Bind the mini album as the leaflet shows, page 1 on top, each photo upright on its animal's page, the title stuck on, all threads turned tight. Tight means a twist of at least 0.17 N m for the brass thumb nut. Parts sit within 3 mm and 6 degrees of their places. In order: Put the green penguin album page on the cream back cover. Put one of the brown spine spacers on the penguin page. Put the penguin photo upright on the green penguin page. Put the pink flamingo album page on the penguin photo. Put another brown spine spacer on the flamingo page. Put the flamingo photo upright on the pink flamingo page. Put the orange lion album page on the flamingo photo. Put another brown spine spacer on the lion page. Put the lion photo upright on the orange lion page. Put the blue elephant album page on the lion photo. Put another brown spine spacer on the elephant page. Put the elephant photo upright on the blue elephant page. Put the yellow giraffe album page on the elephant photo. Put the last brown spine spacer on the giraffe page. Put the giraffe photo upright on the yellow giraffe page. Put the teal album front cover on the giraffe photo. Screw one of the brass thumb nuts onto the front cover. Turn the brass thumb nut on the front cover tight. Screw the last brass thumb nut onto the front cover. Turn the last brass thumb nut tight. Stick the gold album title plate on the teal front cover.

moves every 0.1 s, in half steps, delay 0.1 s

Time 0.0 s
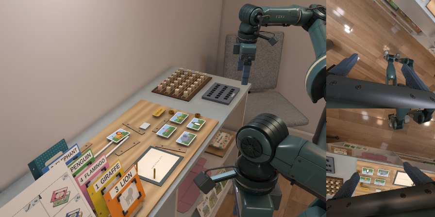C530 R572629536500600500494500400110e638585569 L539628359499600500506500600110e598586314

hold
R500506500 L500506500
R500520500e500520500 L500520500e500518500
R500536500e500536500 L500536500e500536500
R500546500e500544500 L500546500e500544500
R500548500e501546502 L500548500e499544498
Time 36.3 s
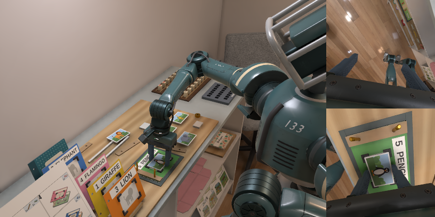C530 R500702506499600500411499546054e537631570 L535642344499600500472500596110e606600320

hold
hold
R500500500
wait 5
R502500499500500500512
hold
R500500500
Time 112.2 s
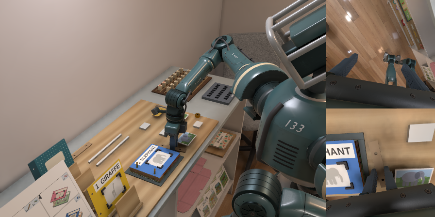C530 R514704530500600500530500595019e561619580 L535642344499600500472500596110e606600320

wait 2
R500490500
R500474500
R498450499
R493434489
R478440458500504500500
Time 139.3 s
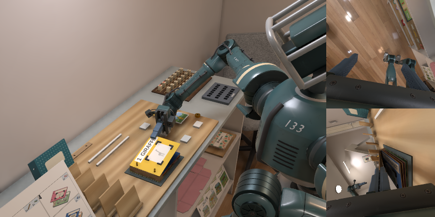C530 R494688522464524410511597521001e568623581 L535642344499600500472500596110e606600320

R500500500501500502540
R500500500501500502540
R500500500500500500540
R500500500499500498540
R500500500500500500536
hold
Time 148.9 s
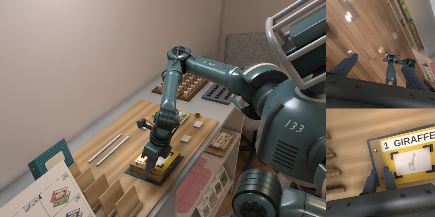C530 R492695487477597512546500589018e517621552 L535642344499600500472500596110e606600320

hold
hold
R499500498499500498511
hold
hold
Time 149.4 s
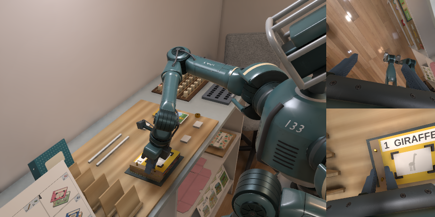C530 R492695487478597512546500589026e517622552 L535642344499600500472500596110e606600320

hold
hold
R500492500
R501480502500500500539
R504470515502494499500
R510462539501482498500
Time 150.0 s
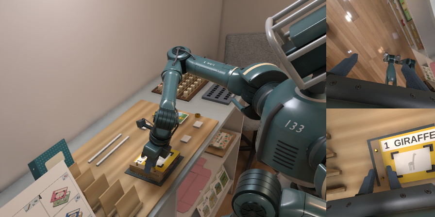C530 R492693487478597512546500589035e517621552 L535642344499600500472500596110e606600320

R521470571501468496500
R531488599502454491500
R535500615504446491500
R536502619504442491500
R537502621504442491500
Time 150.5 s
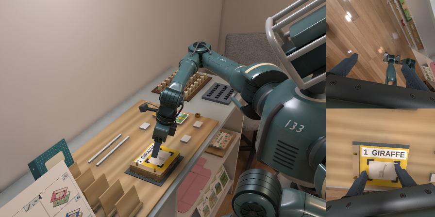C530 R498688509480598506514497599068e542623572 L535642344499600500472500596110e606600320

R537502621504444491500
R537502623506444490500e631532516
R537502621506442490500e613530503
R537502621506442490500e594518495
R537502623506442490500e576508492
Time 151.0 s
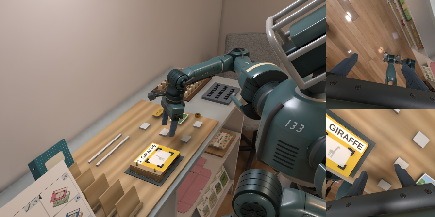C530 R509688542488599500460495591068e580632581 L535642344499600500472500596110e606600320

R537502623505442488500e562506492
R537502621503444489500e545502492
R534508609504448491500e529496494
R528514594504456493500e520492497
R519522563505470495500e504496499
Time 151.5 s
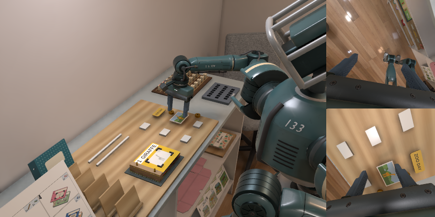C530 R519689575498600499419499559068e596633579 L535642344499600500472500596110e606600320

R507526527503486497500
R500520506
R500510500
R500502500500500500500
hold
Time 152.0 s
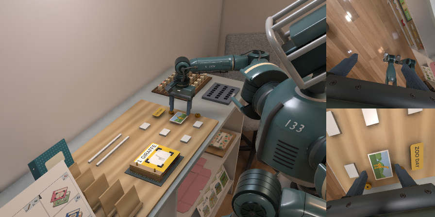C530 R522694584500600500412500547068e597633579 L535642344499600500472500596110e606600320

hold
hold
R498510501
R498518501
R498524501
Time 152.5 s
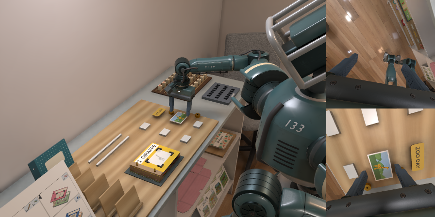C530 R522696584500600500412500547068e597633579 L535642344499600500472500596110e606600320

R498526501
R501522502
R500518500
R500510500
hold
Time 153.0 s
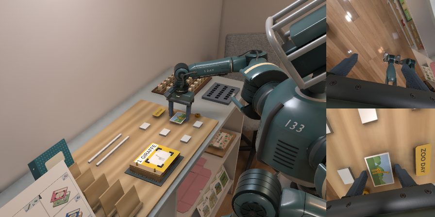C530 R521702584500600500412500547068e595632579 L535642344499600500472500596110e606600320

hold
R500500500500500500460
R500500500500500500460
R500500500500500500460
R500500500500500500460
R500500500500500500490
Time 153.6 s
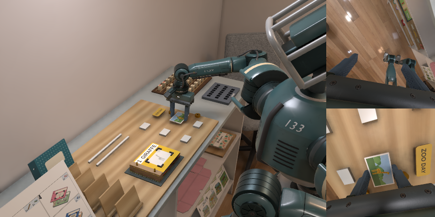C530 R521702584500600500412500547054e595632579 L535642344499600500472500596110e606600320

R500500500500500500490
R500500500500500500490
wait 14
R500498500
R500488500e506504498
R501474498e508504498
R495458483e502502499
R490450461
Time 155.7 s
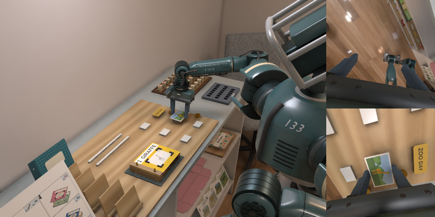C530 R522698583500600500412500547054e596633579 L535642344499600500472500596110e606600320

R480464427
R472486398
R469498386e449496510
R469500384e434500508
R469498384e421494505
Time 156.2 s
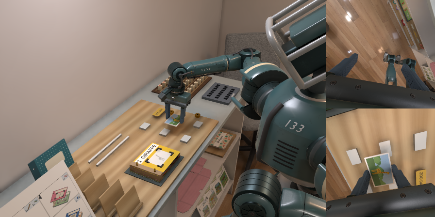C530 R515691559500600501412500547054e588631581 L535643344499600500472500596110e606600320

R468498382e412486503
R469498384
R471498384498500501500
R471500384
R472500388
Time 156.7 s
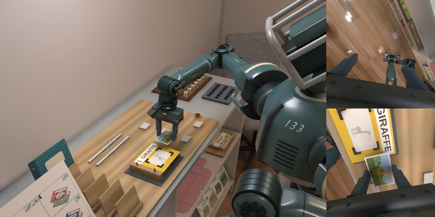C530 R506691526500600501412500547054e562627580 L535642344499600500472500596110e606600320

R474502403
R479506423
R487514454
R495518481
R499512496
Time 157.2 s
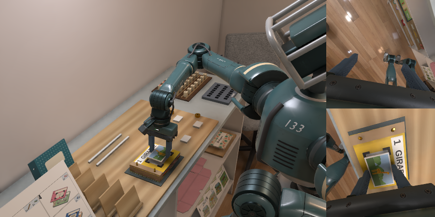C530 R501693506500600501412500547054e537623570 L535643344499600500472500596110e606600320

R500504500
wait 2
R500502500
R498506501
R498508501501502498500
R500508500e495494495
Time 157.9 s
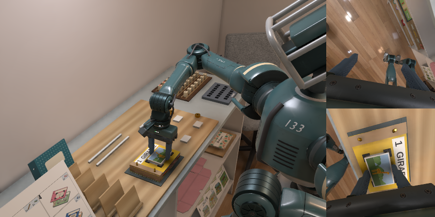C530 R500695505500600500412500547054e536624569 L535642344499600500472500596110e606600320

R500506500500500500500
R500504500
R500504500
hold
hold
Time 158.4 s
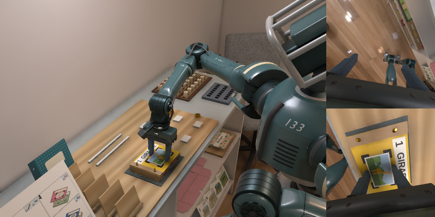C530 R500696505500600501412500547054e535623569 L535643344499600500472500596110e606599320

hold
hold
R500502500500500500512
hold
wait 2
R500494500
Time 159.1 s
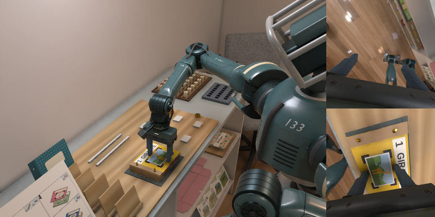C530 R500696505500600501412500547065e535623569 L535642344499600500472500596110e606599320

R500480500
R486464502492502502464
R459452503477504506500
R428454503461506510500
R404466503446508515500
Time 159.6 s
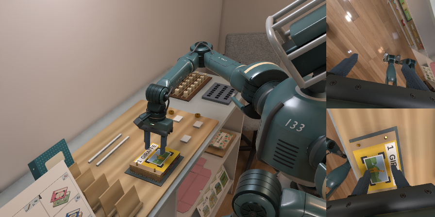C530 R494688506497599488413503549047e539622571 L535642344499600500472500596110e606599320

R389474505439510519500
R384474509437512519500
R385474510437512519500
R387474510439512521500
R389472511439512521500
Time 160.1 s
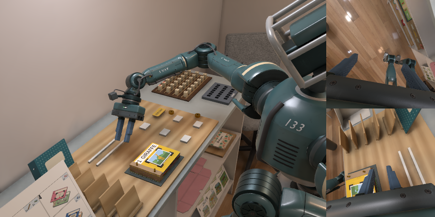C530 R464680508478575437416518551030e543624573 L535642344499600500472500596110e606599320

R390472513439512519500
R392474513441512518500
R396476507445510517500
R403480501448510516500
R418496481460508513500
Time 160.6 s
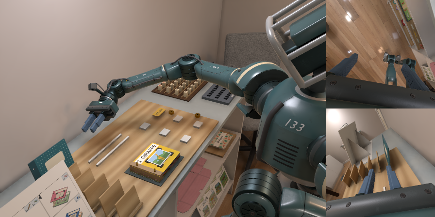C530 R434672511462527412417531546030e529632564 L535642344499600500472500596110e606599320

R435516460473506509500
R459520455486502504500
R480518466
R493512481
R498506492
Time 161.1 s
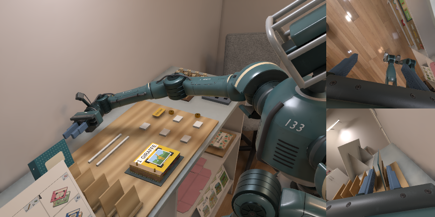C530 R422674503458509410416534543030e516644545 L535642344499600500472500596110e606599320

hold
hold
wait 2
R499500490
R499498480
R494500469501500502500
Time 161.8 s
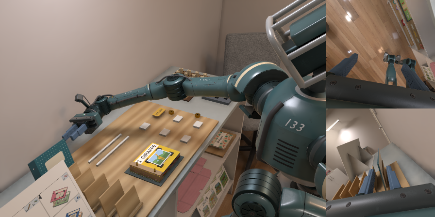C530 R421675501458509410416534543030e515645545 L535642344499600500472500596110e606599320

R488502464
R487502468
R490500480
R495500489
hold
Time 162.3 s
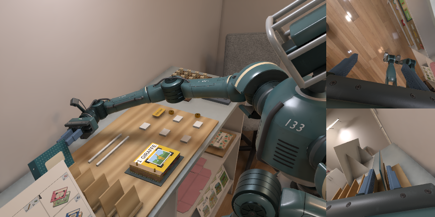C530 R419675494458509410416533543030e513645541 L535642344499600500472500596110e606599320

R500502500
R500502500500500500470
hold
hold
hold
hold
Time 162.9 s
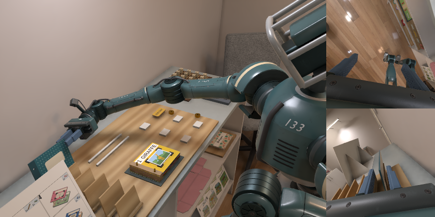C530 R419675494458509410416533543030e513646540 L535642344499600500472500596110e606599320

hold
hold
hold
hold
hold
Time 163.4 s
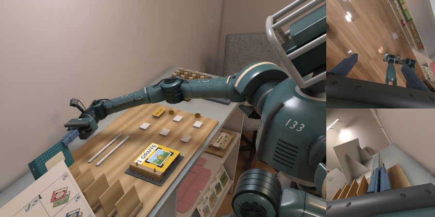C530 R419675494458509410416533543003e513646540 L535642344499600500472500596110e606599320

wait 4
R499486502
R496472509
R499456525
R506446546
R522452575e529466552
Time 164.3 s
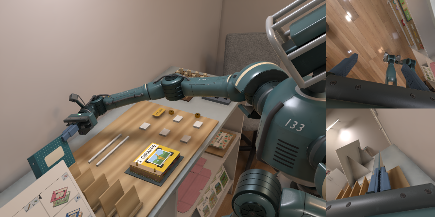C530 R418669496458509410416533543003e513643543 L535643344499600500472500596110e606599320

R541466599e540470564
R553480612
R560490608498498494500
R573504578495492474500
R585512539493486452500
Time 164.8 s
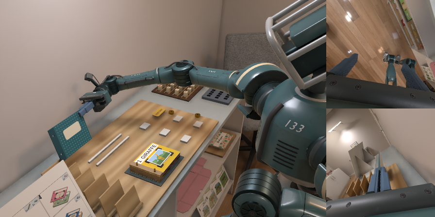C530 R430661523458510410417535543003e524636559 L535642344499600500472500596110e606600320

R588518509492482440500
R588520495492482438500
R590522488491484436500
R594522487490488434500
R604524486489498435500
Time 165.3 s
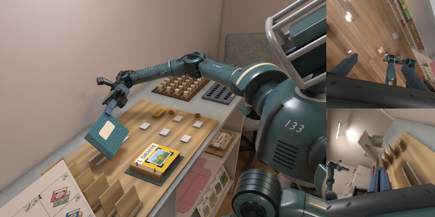C530 R454666527480520404442577528003e536631569 L535643344499600500472500596110e606600320

R614526486489512437500
R615526488489526445500
R611526489490538455500
R593532491494536464500e604464524
R571538493497528474500e573482511
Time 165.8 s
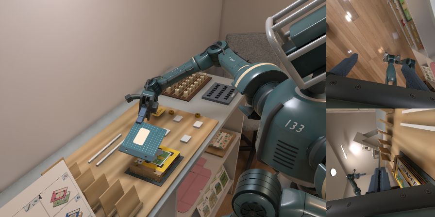C530 R484673523474520405495597522003e562623580 L535642344499600500472500596110e606600320

R540540495498518486500e534492503
R516534498
R502520499499500498500
R500506500
hold
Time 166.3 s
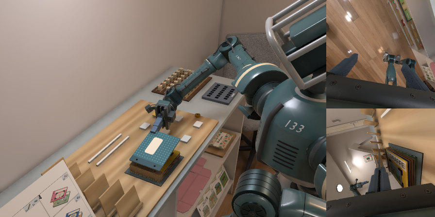C530 R494682522464522409510597520003e570621581 L535643344499600500472500596110e606600320

hold
hold
R500504500
R500506500
R500508500
R500508500498500501500
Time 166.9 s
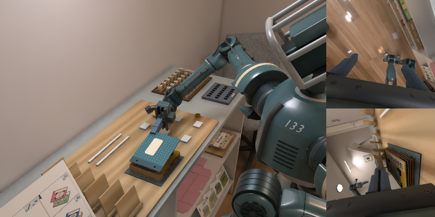C530 R494683522464522409510597520003e570621581 L535642344499600500472500596110e606600320

R501510502
R501510502498500501500
R500510500498500501500
R500510500
R500508500
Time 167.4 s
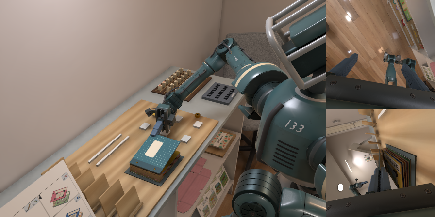C530 R494686523464521409510598519003e568622581 L535642344499600500472500596110e606600320

R500506500
hold
hold
hold
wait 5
R500500500500500500540
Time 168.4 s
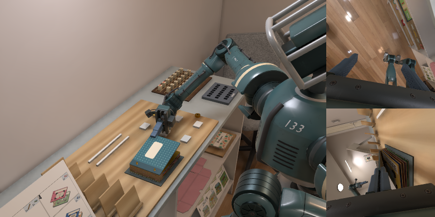C530 R494687523464521409510598519003e567622581 L535642344499600500472500596110e606600320

R500500500500500500540
R500500500500500500538
hold
hold
hold
